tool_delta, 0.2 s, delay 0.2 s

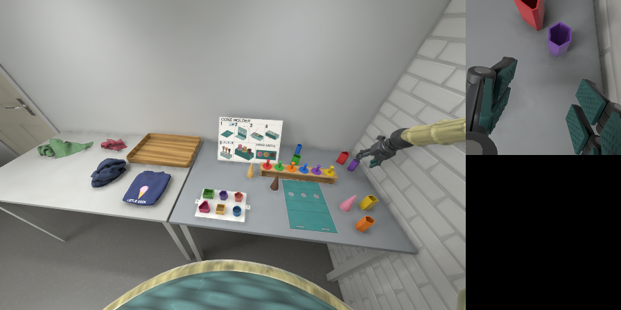R 751 606 639, 3 93 37, 87 16 -47, 64. Base. Camera 1569, 0 66 75, 100 0 0

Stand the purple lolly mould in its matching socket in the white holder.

R536512527492492471499 B500500500
